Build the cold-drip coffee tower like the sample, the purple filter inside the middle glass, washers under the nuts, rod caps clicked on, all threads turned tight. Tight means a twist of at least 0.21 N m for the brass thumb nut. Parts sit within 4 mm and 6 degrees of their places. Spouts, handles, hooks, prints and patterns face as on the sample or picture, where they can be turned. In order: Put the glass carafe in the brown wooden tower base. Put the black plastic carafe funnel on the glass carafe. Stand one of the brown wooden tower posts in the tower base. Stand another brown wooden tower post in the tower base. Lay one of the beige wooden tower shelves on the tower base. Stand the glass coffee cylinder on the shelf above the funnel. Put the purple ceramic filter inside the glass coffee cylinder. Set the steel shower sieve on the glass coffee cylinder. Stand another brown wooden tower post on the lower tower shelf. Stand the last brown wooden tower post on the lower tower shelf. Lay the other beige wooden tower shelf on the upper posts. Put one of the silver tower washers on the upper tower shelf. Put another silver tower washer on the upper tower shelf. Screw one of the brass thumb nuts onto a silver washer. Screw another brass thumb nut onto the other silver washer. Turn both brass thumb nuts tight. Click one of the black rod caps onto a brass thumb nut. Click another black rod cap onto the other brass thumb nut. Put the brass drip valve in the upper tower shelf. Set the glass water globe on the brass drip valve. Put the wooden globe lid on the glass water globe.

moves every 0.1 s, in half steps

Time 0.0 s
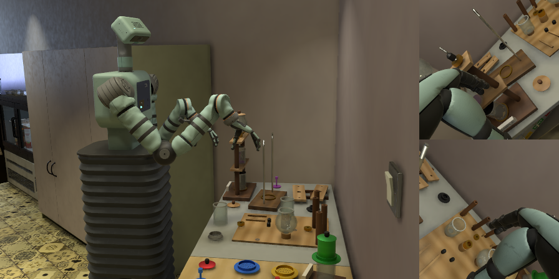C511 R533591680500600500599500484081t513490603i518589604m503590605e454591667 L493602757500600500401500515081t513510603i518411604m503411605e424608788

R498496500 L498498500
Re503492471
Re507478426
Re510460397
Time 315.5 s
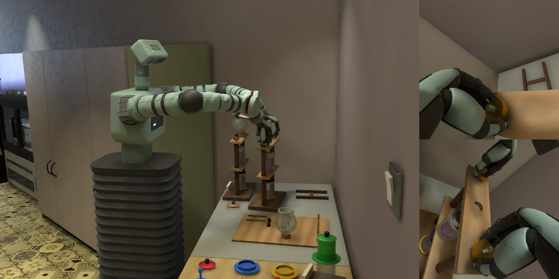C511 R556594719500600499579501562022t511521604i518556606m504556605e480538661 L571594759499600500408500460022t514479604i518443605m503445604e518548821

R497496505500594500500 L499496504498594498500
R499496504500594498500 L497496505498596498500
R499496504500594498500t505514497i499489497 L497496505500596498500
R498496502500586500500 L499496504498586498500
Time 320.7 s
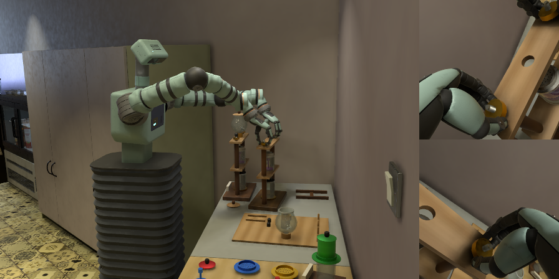C511 R556594720500600500589500454022t513523604i518558605m503556605e485521682 L572595760501600500425500566021t514479604i517443605m503446605e514557838

hold
L495494497
hold
hold
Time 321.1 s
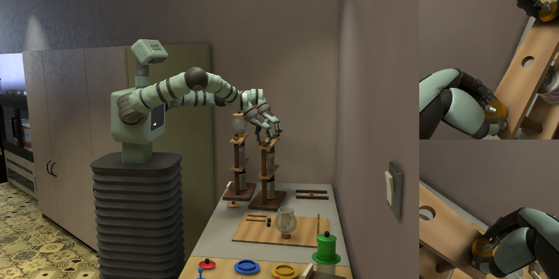C511 R556594720500600500589500454022t513523604i517558605m503556605e485521682 L572595760501600500425500566021t513479604i517444605m503446605e514557838

Ri500493499 Lt499488497m501503499
R496496501500494500500t502505499i500497500m500499500 L496494499500494500500t500494499i500505499m500502500
R496496501500486500500t500499500i499500500m500501500 L498494498500486500500t501500500i500499500m499500500
R498496498500470500500i500501500 L498494498500470500500t501501500m500499500
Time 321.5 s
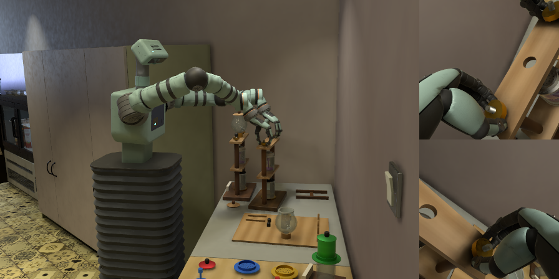C511 R556594720500600500591500459024t513522604i517559605m503557605e485521681 L572594760500600500422500562023t512480605i517444605m503445605e515556837

R498496498500450500500t500498500i500501500m500502500 L496496499500452500500t501501500i500498500m500498500
R496496499500432500500t500498500i500502500m500502500 L496496499500432502500t501501500i500498500m500497500
R496498499500418500500 L496498499502418502500t501502500i500497500
R498498498500410500500 L498498498502412500500m500498499
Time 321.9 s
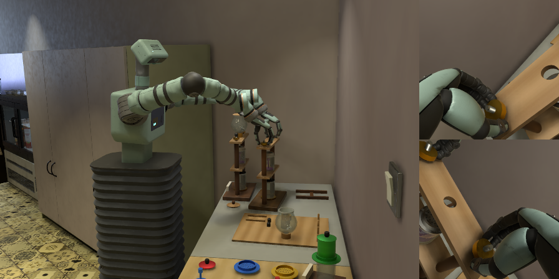C511 R556594720500600499600500506028t513520604i517561605m503559605e482527669 L572594760499600500402499519028t513482605i517440605m502442605e516552832

R498498498502410500500i500499500 L498496498500410500500t500501500
R498498498502410500500i500497500 L498496500502410500500
R498496500502410500500t500499500m500501500 L498498500502410500500m500499500
R498496500500410500500 L496498501502410500500t500499500m501498501
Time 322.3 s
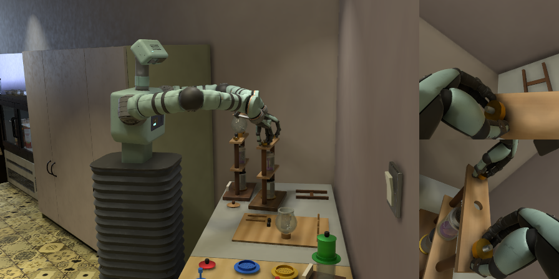C511 R556594720500600499574500568028t513519604i517560605m503560605e481540661 L572594759500600500412500453030t513483605i517439605m503441604e518547816

R498498500500412500500t500499500 L496496503502414500500
R496498503500424500500i500499499 L496496503500426500500
R494498503500442500500 L496496501500442500500
R494498503500466500500 L496496501500468500500
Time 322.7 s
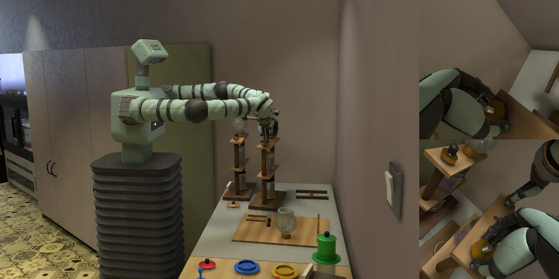C511 R556594720500600500526500597029t513519604i517560605m503561605e486551668 L572594759500600500450500413030t513482605i517439605m504439605e516544800

Ri501499500
R496496503 L494496503t499500500
hold
hold
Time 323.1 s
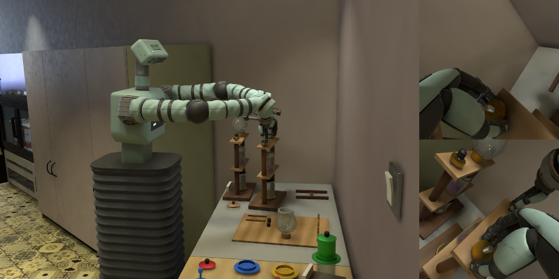C511 R556594720500600500521500598029t513519604i518559605m503561605e486551669 L572594759500600500454500411030t513482605i517439605m504439605e515543798

Ri500501500
Rm501500500
L496498503
L497498505
hold
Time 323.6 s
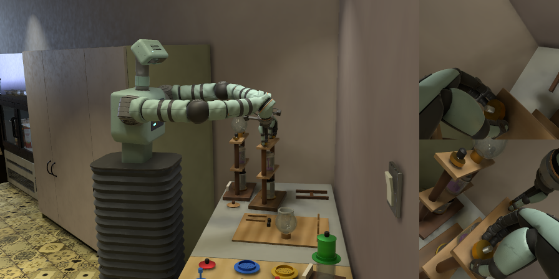C511 R556594720500600500521500598029t513519604i518560605m504561605e486551669 L572594760500600500454500411030t513482605i517439605m504439605e515544799

hold
hold
R498498502500502500500t500505500i500497500m500495500 L499496504500502500500t500494500i500505500m500505500
R501498504500506500500 L499496508500504500500
R499496504500508500500t500502500i500496500m500495500 L497498507500508500500t500499500i500503500m500503500
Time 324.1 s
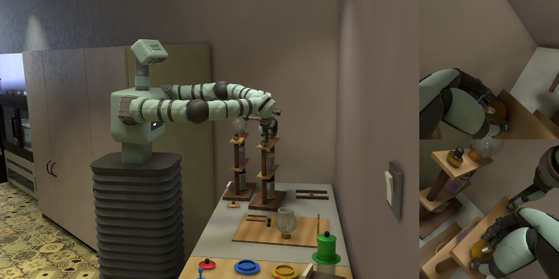C511 R557594720500600500524500597025t513520605i518558605m504557605e486551670 L572594760500600500452500412026t513482605i517443605m504444605e516544800

R497496505500510498500i500501501m500500499 L497498507500510498500t501494498i500501499m500499499
R499498504500520498500t500507498i499498499m500499499 L499498504500520498500t501489497i500504498m500500499
R498498502500536500500t501513497i499495499m500497499e490484479 L499496504500536500500t501484496i500507498m500502499
R498496502500566500500t501515496i499492498m500496499 L499498506500564500500
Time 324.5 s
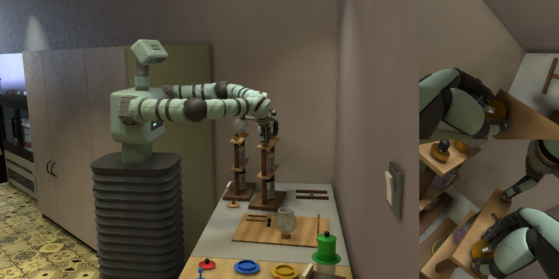C511 R557595720500600500545500589023t512522604i518558605m504556605e484549666 L572595760500600500434500425023t513480604i517444605m504444604e517544805

R499496504498592500500t502510498i500495499m500497499 L499498506500588500500
R497496507500602500500t503510498i500494498m500497499 L499496506498600500500
R497496507502606500500t503511497i500493498 L499498508498602500500i500507498m500502499
R497496507502606500500t504513497i500492498m500496499e506416554 L499496506498602500500t499487497e492528581
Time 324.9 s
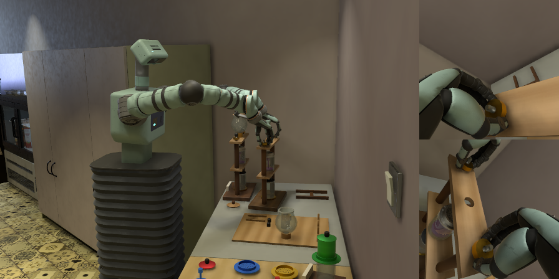C511 R556595720499600500595501532022t510522604i518557605m503556605e481533664 L572595760499600500401499490022t515479604i518444605m503445604e517549824

R499496506500602498500 L499496506498600500500
R499494504498588498500 L499496506498586498500
R499494504498570498500t506513497i499493498 L501496504498566498500
R499494504498540500500 L500496502498538498500t497489497i499510498
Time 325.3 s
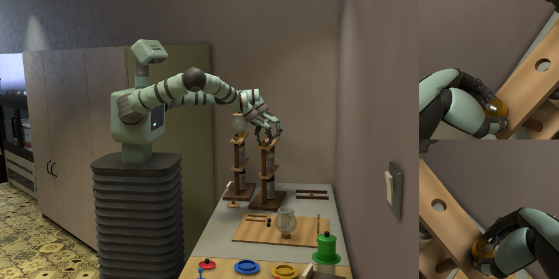C511 R556595720500600500597500477021t510522604i518557605m503556605e483522677 L572595760500600500409500542022t515478604i518443605m503445604e515554836

R499494504500514500500
hold
hold
R498496502498494500500t504510498i499494499m500497499 L498496502500496500500t498491498i500507498m500501500
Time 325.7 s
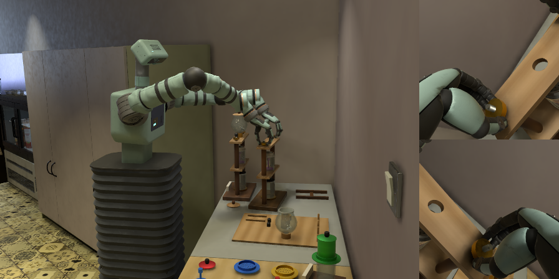C511 R556595720500600500596500472022t511522604i518557605m503555605e484521679 L572595760500600500411500546022t514478604i517443605m503445604e515555837

R498494502498486500500t501503500i500498500m500499500 L498496502500486500500t500497499i500503499
R498494502500470500500t499500500i500501500m500501500 L496496501500470500500t500501500i500499500m500499500
R498496502500450500500t499499500m500502500 L496496501500452500500t500501500i500499500m500499500
R498498502500426502500t499499500i500502500m500502500 L498498500502434502500t501502500i500498500m500498500
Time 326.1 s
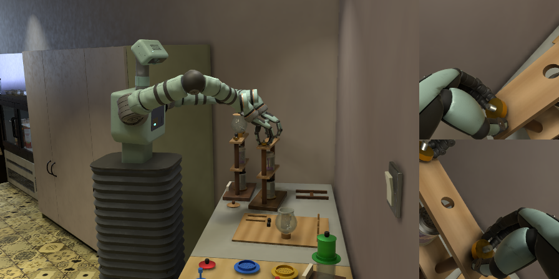C511 R557594721500600499600500502026t511520605i518559605m503558605e482524673 L572595761500600500402500520025t514480604i517441605m503444604e516553834

R498498500500408502500t500498500i500502500m500502500 L498498500502424502500t501502500i500498500m500498500
R497498496500402500500i500501500 L498496498502430500500
R499496496502400500500t500499499i500499500 L498496498502446498500
R498498498502398500500i500499500m500502500 L498496498500470498500
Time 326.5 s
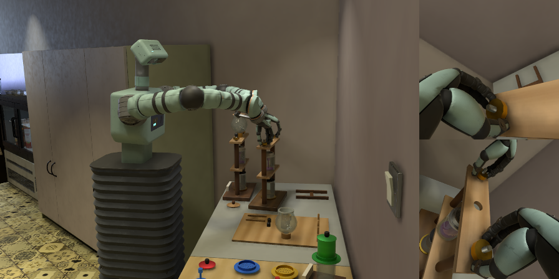C511 R557594720500600499573501569028t511518604i518560605m503559605e481537663 L572594761500600500403500474028t514482604i517439605m503442604e517549824

R498498502502400500500t501500500 L496496501500490500500t499500500m500499500
R497498505502414500500 L497498505
R495498505500434500500i500501500 Lm500498501
R494498503500464498500t501500500i500501500 Lt499500500
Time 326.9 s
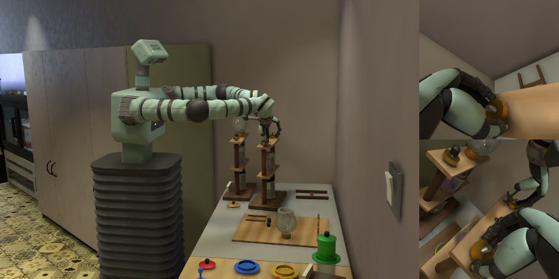C511 R557594721500600500524500597030t512518604i518560605m503560605e486550669 L572595761500600500404500472029t514482604i517439605m503440605e517549823

R496496501500488500500
R496496499500498500500
hold
hold
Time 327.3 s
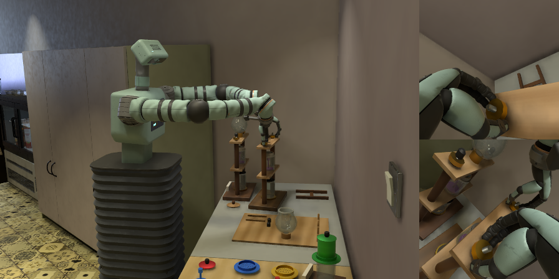C511 R557594720500600500521500598030t512518604i518561605m503560605e487551670 L572594761500600500404500472030t513482604i517439605m503440605e517548823

R498498502498502500500t500503500i500497500m501497500 L500498500t500497500i500503500m500503500
R498498502498504500500t500505500i500495500m501495500 L502498500500504500500t500495500i500505500m500505500
R496498503500506500500i500495500m500495500 L500498500500506500500t499500500i500505500m500505500
R496496503500506500500t501502500i500499500m500500499 L498496500500506500500t500497499i500501499m500500499
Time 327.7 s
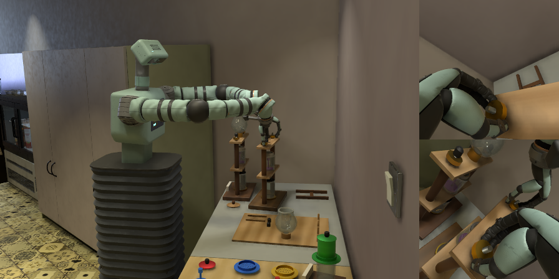C511 R557594721500600500524500597024t512520605i518557606m503556605e486551670 L573595760500600500403500475025t513482605i517443606m503444605e517549823

R498496502500508500500t501507498i500497499m500500499e500492500 L498498500500508500500t501492498i500503499m500499499
R498498500500512500500t502513497i500494498m500498499 L498498502500510500500t501486497i500506498m500501499
R496496501500520498500t502514496i500493498 L498496502500520500500t501486497i500507498
R496496503500534498500t502514497i499492498m500496499 L498496502500532498500t501486497m500503499
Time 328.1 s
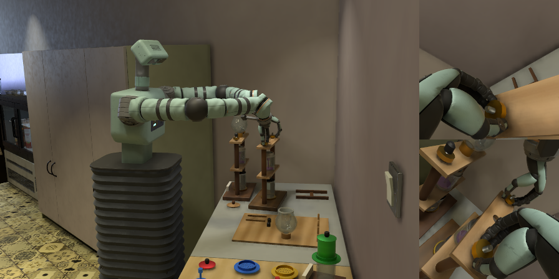C511 R557594720500600499537501593022t511522604i518557605m503556605e485549667 L572595760500600501401500487023t513480604i517444605m503444604e517550825

R498496502500552500500t503513497i499491498 L498496502498536498500
R498496502500566500500 L498496502498532500500
R499496504500574500500t504513497 L501496504500520500500t499487497i500507499
R498496502502574500500e493434507 Lt497487497
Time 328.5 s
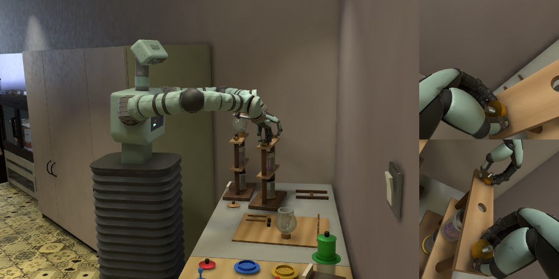C511 R557594721500600499577501564022t511522604i518556605m503556605e482540662 L572595760500600500400500506022t516479604i518444605m503445604e517552830

R498496502502562500500
R498496502500548500500
R498496502500528500500
hold
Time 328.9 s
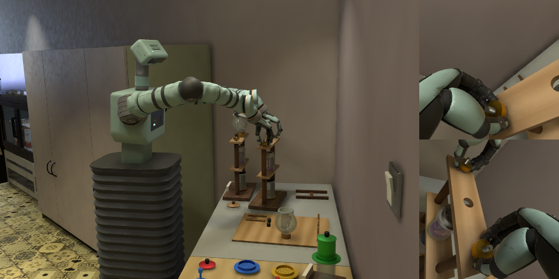C511 R557594721500600500592500539022t510522604i518556605m503556605e481530665 L572595760500600500400500506022t515479605i518445605m503445604e516552830

hold
Rt506513497 Lt495487496m501502500
L498498502
hold
hold
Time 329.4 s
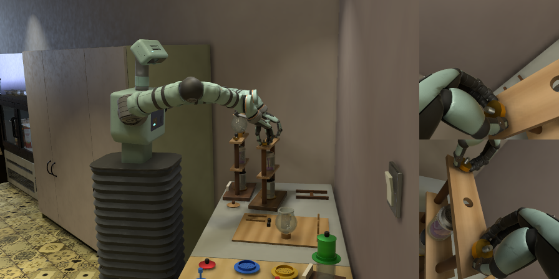C511 R557594720500600500592500539022t511522604i518556605m503556605e481530665 L572595760500600500400500506022t514479604i518445605m504445604e516552830

hold
R498496502500496500500t505511497i499493498 L499496504500494500500t497489497i500505498
R498496502500486500500t502505499i500497499m500499500 L501496506500486500500t499495499i500502499m500501499
R498496502500470500500t500499500i500501500m500501500 L501496506500470500500t500501500i500499500m500499500
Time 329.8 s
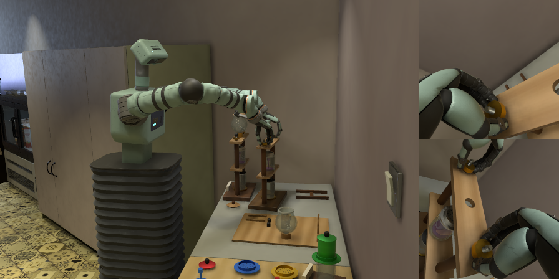C511 R557594720500600500589500546023t511521604i518557605m503556605e481531665 L572595760500600500400500498023t514480604i518445605m504444604e517551829

R496496503500454500500i500501500 L499496504500456500500t500501500
R496498503500440500500t499499500i500502500m500502500 L499496504500458500500t500501500i500498500m500498500
R498498502500432500500t500498500i500502500m500503500 L498498502502470500500t500501500i500498500m500497500
R498498502500430500500i500502500 L498496500502484500500
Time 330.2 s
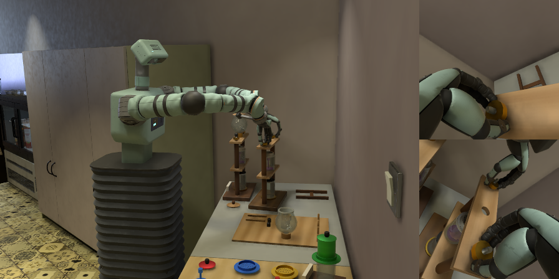C511 R557594721499600500559500581029t511518605i518559605m503559605e482542663 L573595761500600500404500472028t514483605i518442605m504442604e517549823

R498498500500430498500t499499500
R496498503500440498500
R496498503500456500500
R496498501500476500500t501500500
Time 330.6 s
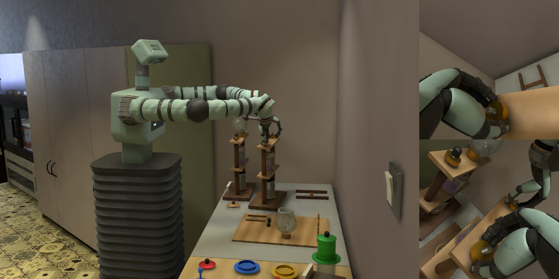C511 R557594721500600500523500597030t511517605i518561605m503560605e486550669 L573595761500600500404500471030t514483605i518442605m504441604e517549822

Lt501500499
hold
Lt500499499
R498496500 L496498501t500499500
Rt501500500m500501500
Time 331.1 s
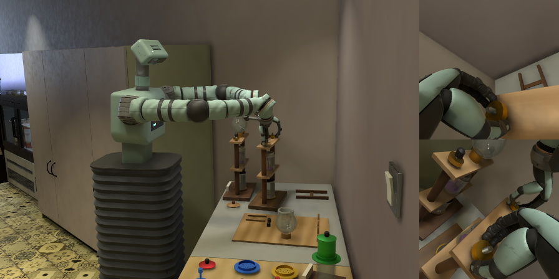C511 R557594721500600500522500598030t512518605i518561605m503560605e487551670 L573595760500600500404500471029t514483604i518442605m504441604e517549822

Rt501506500i499494500m500496500 L498500500
R498498502498502500500m500495500 L498502500
R498498502498504500500t501501500i500494500 L496506503
R496498503500504500500i500498500m500496501 L496506503
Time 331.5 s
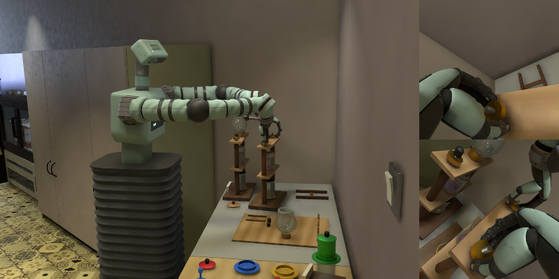C511 R557594721500600499523501597025t512519605i518556606m503556605e487550670 L573595760500600500404500471029t514483604i518441605m504441604e517549822

R496498503500506500500m500496500 L498510502
R498498500500508500500t501503499i500497499m501500500 L498512502
R498498500500516500500t502514497i500491497m500498498e494490489 Li499499500
R500498500500532500500t503524493i499485495m500494497
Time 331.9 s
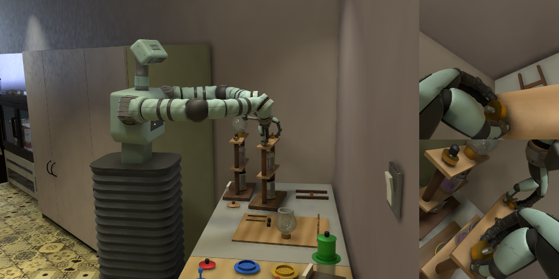C511 R556595721500600499531501595023t512519604i518555605m503555605e486549669 L573595760501600500404501471029t514483604i518441605m504441604e518550822

R500498500500544500500t504530489i499481493m500491496 Lt499500501i499499501
R498496502500552498500 Lt498499501m500499501
R498496502500542498500t506528490 Lt499494499i500503500m500501500
R500496502502520500500 Lt500490498i500505499m500503500
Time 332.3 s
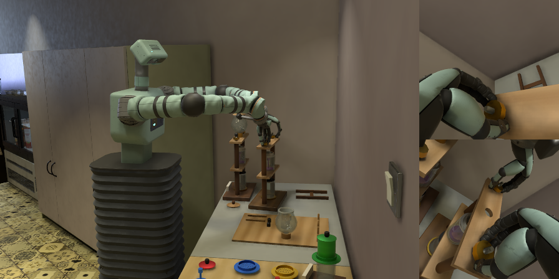C511 R556595721500600499560500580021t508521604i519554605m503555605e483544663 L573595760501600500404500471029t514482604i518441605m504440605e518550822

Rt509527490m501490496 Lt499493498i500504499m500502499
Lt499494499m500501500
Lt499497500i500501500
Lt499498500i500500501
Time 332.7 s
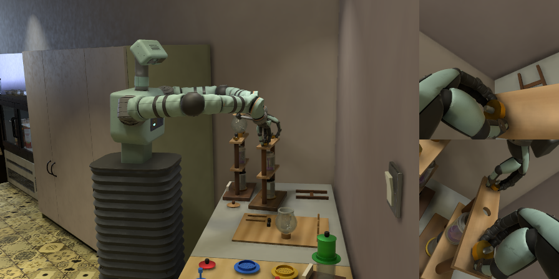C511 R556595721500600500562500579021t509521604i519554605m503555605e482543663 L573595760500600500404500471025t514481604i518443604m504443605e518550822

Rt510528489 L498512502i500499500m500499500
R502496502 Lt499499500
hold
Li500499501
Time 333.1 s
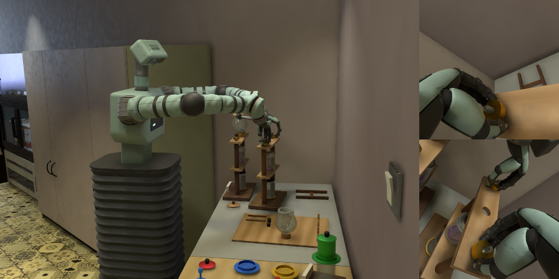C511 R557595721500600500562500579021t511521604i519554605m504554605e482544663 L572595760500600500404500471026t514481604i518443604m504442604e518550822

Lt499500501m500499501
hold
R500496502498504500500 Lt499500500
R501496504498524500500 Li500498500
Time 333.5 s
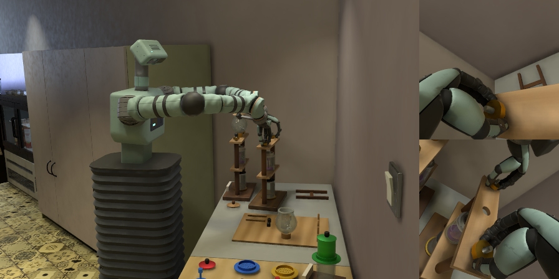C511 R557595721500600499564500576021t511521604i519554605m504554605e483543663 L573595760500600500404500471026t514481604i518443605m504442605e518550822

R501498504500544500500e494456503 Lt499501500
R500496502502546500500
R500496502500538500500t509529489i498481492
R500496502500524500500
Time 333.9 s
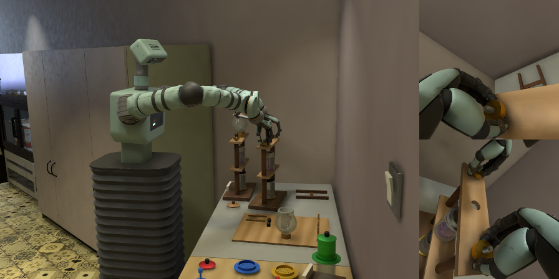C511 R557595721500600500584500554021t511521604i518554605m504554605e481534664 L573595760500600500404500471026t514481604i518443604m504442605e517549822

hold
hold
hold
R500496502498524500500
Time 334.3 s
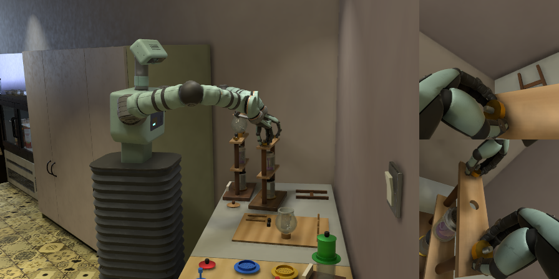C511 R557595721500600500586500551021t511521604i518554605m504554605e481533664 L573595760500600500404500471026t514481604i518443604m504442605e517549822

R500496502498550500500
R501498504500572500500
R500498502500586500500
R500496502498580498500t510529489m500492497e512458567
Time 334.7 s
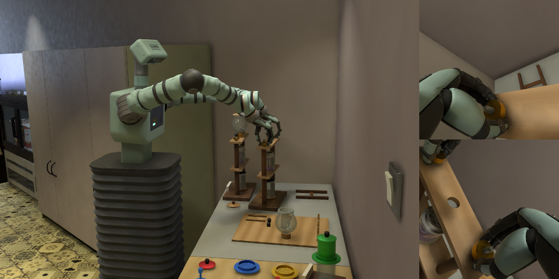C511 R557595721500600500600500499021t510521604i518554605m504554605e482523673 L573595760500600500404500471026t514481604i518443604m504442605e517550822

R500496502498564498500
R500496502500536500500
R500496500500514500500t514529489m500490496
hold
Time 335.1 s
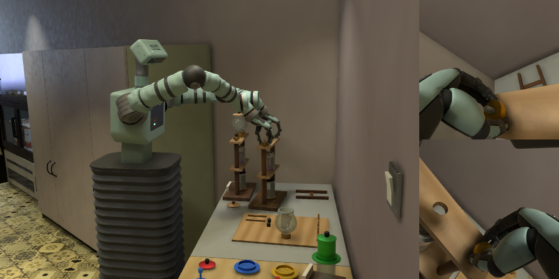C511 R557594721500600500597500477018t519523604i518553605m502555605e484519681 L573595760500600500404500471026t514481604i518443604m504442605e518550822

Rt503525490i499482493m501489495
L498498500500500500500
Rt500525490
hold
hold
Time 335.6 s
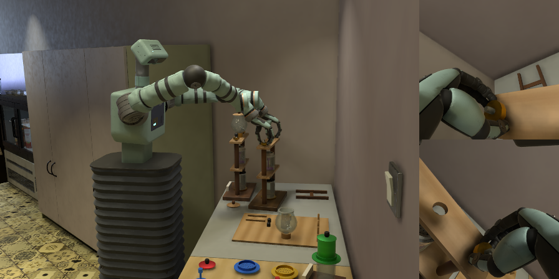C511 R557595721500600500597500477018t518523604i518552605m503554605e483519681 L573595760500600500404500471028t513483604i518442605m504442605e517549822

Rt499525490i499484493 L496496499
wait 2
Rt498526490
Rt498524491i500485494m501490496
R497496496500488500500t499512497i500492498m501495498
R497496494500468500500t501500500i499500500m500499500 Lt499500500i500498500m500498500
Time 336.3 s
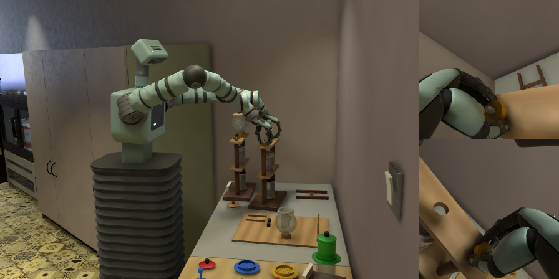C511 R557594722500600500598500480019t517522604i518552605m503555605e483519680 L573595760500600500404500471029t513483604i518441605m504441605e517549822

R497496494500462500500t500499500i499501500m500501500 L498500498t500501500i500497500m500497500
R497494496500470500500t499499500i500501500m500502500 L498502500t500501500
R498496498500482500500t498498500i500501500m500503500 L496500503m499497500
Rt498498500i500502500m500504500 L496496503i500498500m499497500
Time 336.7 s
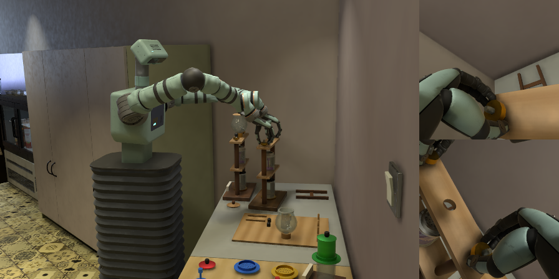C511 R557594721500600500600500501024t519519605i517555606m503556605e482522674 L573595760500600500404500471031t513483604i518439605m504439605e517549822

R498500498500484500500t496495499i500507499m500505500 L498494502
R498500500500462500500t494496499
R498498498500442500500t494497500i501505500 L498494498
R496498499500428500500t496500500m501501500 Lm500501500
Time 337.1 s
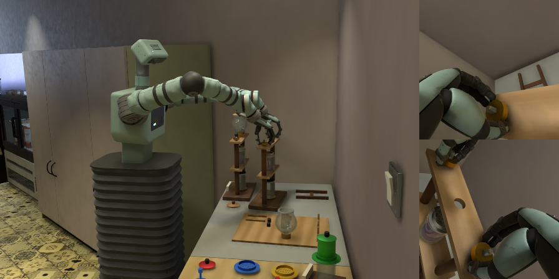C511 R557594721500600499596500527034t513515604i517561605m503561605e481526669 L573595761500600500404500471034t513484604i518437605m503437605e517549822

R496498499500420500500t499501500 L498496498500484500500
R498498498500416500500t501502500m500501500 L498498500500462500500
R498498500500416500500 L498498500502438500500
R498498500500418500500 L498498500502418500500
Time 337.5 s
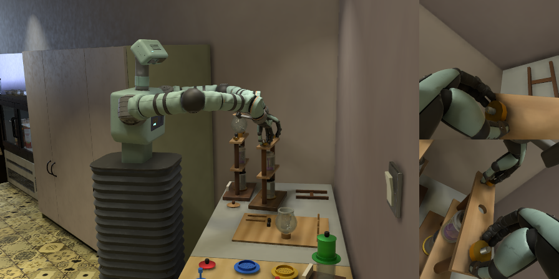C511 R557594721500600499563501578034t513516604i518562605m503562605e483542664 L573595761500600500416500446034t513484604i518437605m503438605e518547815

R496498501502426500500 L496496501500416500500
R496498503502438500500 L496494503500430500500
R497498505500460500500 L496494503502456500500
L496496503502480498500
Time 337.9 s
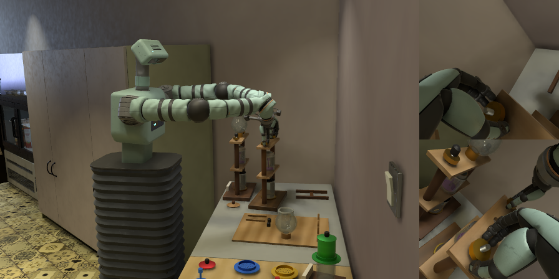C511 R558594721500600501523500597033t513516604i518562605m503562605e487550671 L573595760500600500452500412034t513484604i518437605m503438605e516545799

L494496503
hold
R496496501
hold
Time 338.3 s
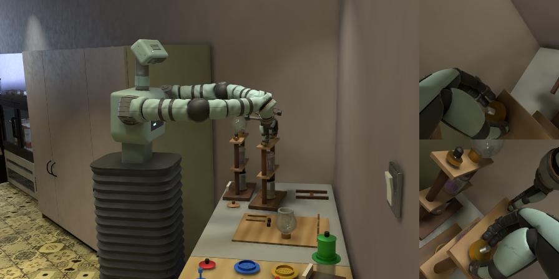C511 R557594721500600500522500598034t513516604i518562605m503562605e487550671 L573594761501600500455501411034t513484604i518437605m503438605e516544799

Lt500497500i500502500m500503500
R496502503 L497498505500504500500t500491500i500508500m500508500
R494506503 L495498505t500489500i500511500m500511500
R494506503 L495498505500504500500t500501500i500509500m500505500
